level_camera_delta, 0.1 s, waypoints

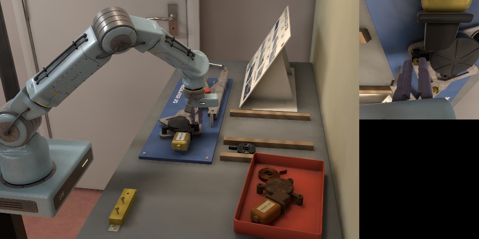R 24 672 1307, 0 100 0, -100 0 -2, 12. Base. Camera 727, -2 46 89, 100 4 0

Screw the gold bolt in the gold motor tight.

R500500499500462500500 B500500500
